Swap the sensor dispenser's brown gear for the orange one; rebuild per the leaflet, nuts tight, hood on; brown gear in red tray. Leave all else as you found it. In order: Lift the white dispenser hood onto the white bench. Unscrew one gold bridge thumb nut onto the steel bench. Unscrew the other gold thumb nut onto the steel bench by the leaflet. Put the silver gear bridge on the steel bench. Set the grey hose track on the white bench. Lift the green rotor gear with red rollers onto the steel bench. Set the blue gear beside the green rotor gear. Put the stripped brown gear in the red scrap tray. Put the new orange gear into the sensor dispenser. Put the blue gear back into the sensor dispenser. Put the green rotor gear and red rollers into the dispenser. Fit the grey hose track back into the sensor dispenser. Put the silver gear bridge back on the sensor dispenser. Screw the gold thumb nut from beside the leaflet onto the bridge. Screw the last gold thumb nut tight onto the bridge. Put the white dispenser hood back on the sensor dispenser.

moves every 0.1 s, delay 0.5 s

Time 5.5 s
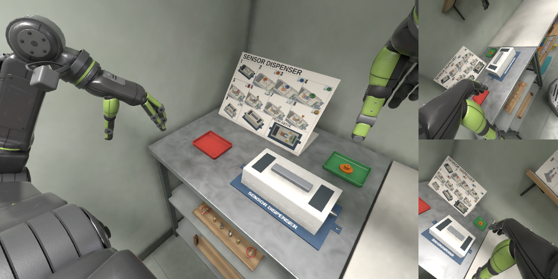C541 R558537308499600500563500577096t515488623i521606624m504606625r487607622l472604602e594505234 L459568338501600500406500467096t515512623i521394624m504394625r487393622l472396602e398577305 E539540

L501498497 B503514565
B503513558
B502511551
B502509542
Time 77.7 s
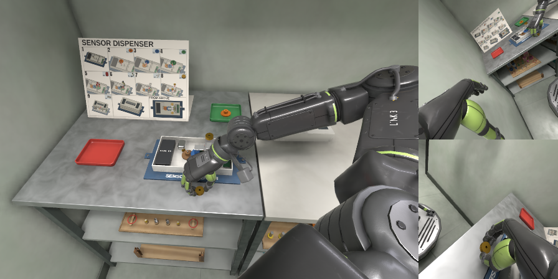C546 R495628324500600500402500481020t515528624i523564625m506563626r490542559l478541554e586549327 L379562215500600501508501400096t515512623i521394624m504394625r487393622l472396602e394572149 E464545

Ri500501500r500500504l500499502
R501498500l500500502
R501494500r500500502l500500502
R500489500r500500502
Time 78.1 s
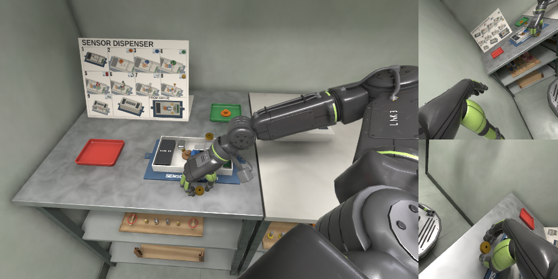C546 R495628324500600500402500481029t515524624i523568625m506568626r490542558l478541553e586549327 L379562215500600501508501400096t515512623i521394624m504394625r487393622l472396602e394572149 E464545

R500487500r500500502l501500502
R500482501
R500471501500501500500r500499501l500500502
R501463502500505500500r500499501
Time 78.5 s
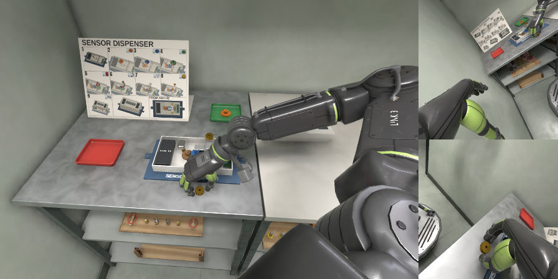C546 R495627324500600500402500481031t515524624i523570625m506570626r490542562l478540556e586549327 L379563215500600501508501400096t515512623i521394624m504394625r487393622l472396602e394572149 E464545

R502463507500516500500
R503470512499528500500r500499501l501499501
R503483515499535500500
R503495516499537500500
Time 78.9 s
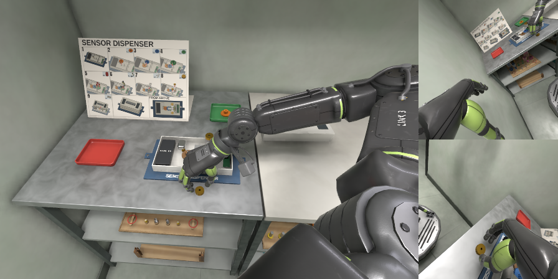C546 R495620324500600500402500481031t515524624i523570625m506570626r490542564l478540558e588548326 L379563215500600501508501400096t515512623i521394624m504394625r487393622l472396602e394572149 E464545

R503500517499538500500
R503501517499539500500e489496508
R502501517500539500500e484493513
R502501517500539500500e478494516
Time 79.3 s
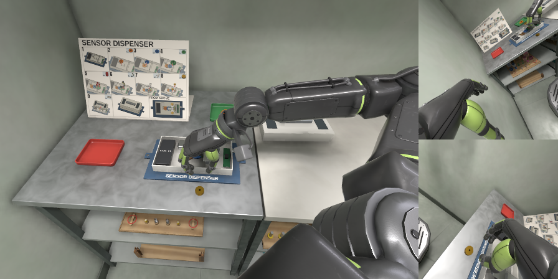C545 R495606328500600500401500512031t515524624i523570625m506570626r490540565l478539560e593546322 L379562215500600501508501400096t515512623i521394624m504394625r487393622l472396602e394572149 E464545

R502501517499539500500e474494518
R502500517499538500500
R503501517500538499500
R503502517499539499500
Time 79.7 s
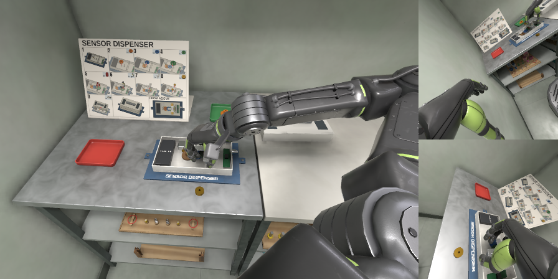C546 R497607335500600500423500564031t515524624i523570625m506570626r490540566l479539560e592547322 L379563215500600501508501400096t515512623i521394624m504394625r487393622l472396602e394573149 E464545

R503502517499539499500
R503502517499539499500e465495514
R503501516499539500500e466496511
R503501516500539500500e470500509
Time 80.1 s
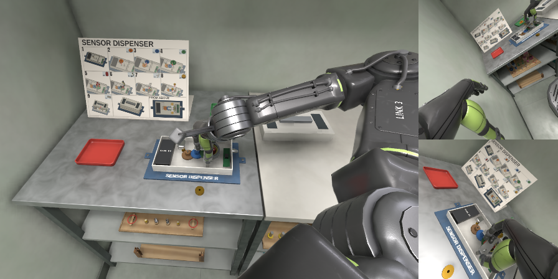C546 R498606342499600500464500593031t515524624i523570625m506570626r490540566l479539560e582543329 L379562215500600501508501400096t515512623i521394624m504394625r487393622l472396602e394572149 E464545

R503501517499539499500e470502507
R503500517499538499500e472495505
R504500517500538500500e474488503
R504500517500539500500e474487502
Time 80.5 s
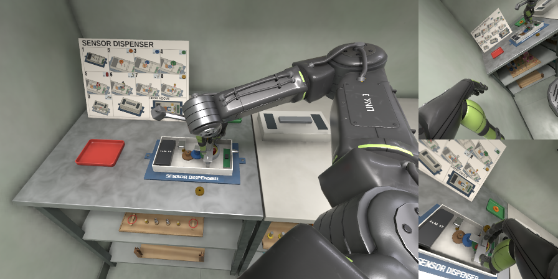C546 R499607351499600500529500596031t515524624i523570625m506570626r490540566l479539560e568543336 L379563215500600501508501400096t515512623i521394624m504394625r487393622l472396602e394573149 E464545

R503500517500539500500e475489501
R503500516500536500500e476490500
R503500514500530500500e481495500
R503500510500523501500e488499500
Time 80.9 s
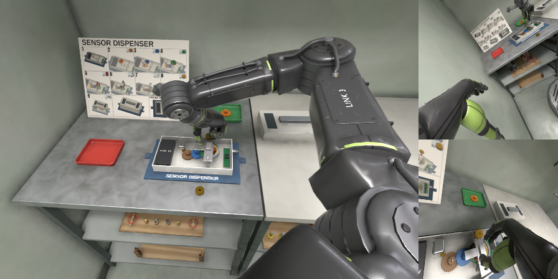C546 R501607358500600500577500564031t515524624i523570625m506570626r490540566l479539560e555541339 L379563215500600501508501400096t515512623i521394624m504394625r487393622l472396602e394573149 E464545

R502500505500511501500e496501500
R502499501500503500500
hold
hold
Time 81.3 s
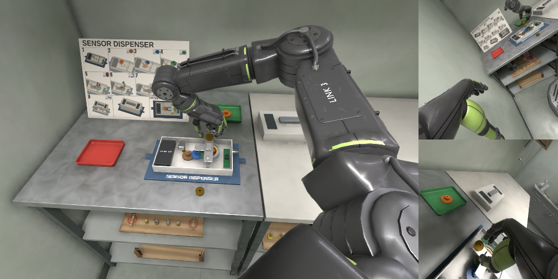C546 R502608365501600500599499513031t515524624i523570625m506570626r490540566l479539560e545537340 L379563215500600501508501400096t515512623i521394624m504394625r487393622l472396602e395573148 E464545

hold
R501505500
R502511500500499501500
R502512500
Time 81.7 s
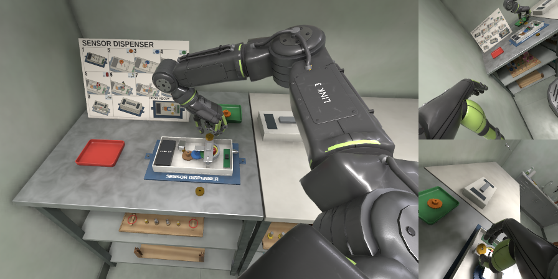C546 R502608367501600500600499497031t515524624i523570625m506570626r490540566l479539560e541537340 L379563215500600501508501400096t515512623i521394624m504394625r487393622l472396602e394573148 E464545

R501510499
R501505499
R501501500
hold
hold
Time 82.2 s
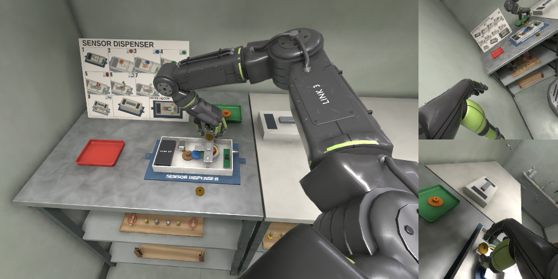C546 R502611367500600500600500498031t515524624i523570625m506570626r490540566l479539560e541538340 L379563215500600501508501400096t515512623i521394624m504394625r487393622l472396602e395573148 E464545

hold
hold
R501499499
hold
R501499499
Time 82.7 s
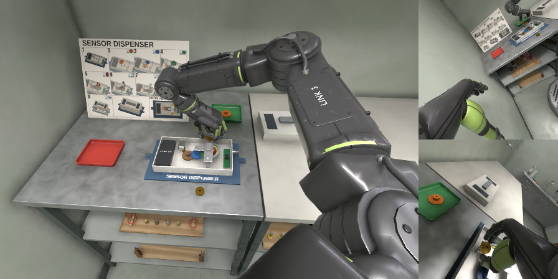C546 R502613367500600500600500498031t515524624i523570625m506570626r490540566l479539560e541539340 L379563215500600501508501400096t515512623i521394624m504394625r487393622l472396602e395573148 E464545

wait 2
Rt500505500i500496500m500494499
hold
Rt500505500i500495500m500494500
Rt500504500i500495500m500495500
Rt500499500i500498500m500501500
Rt501504499m500498499l500500499
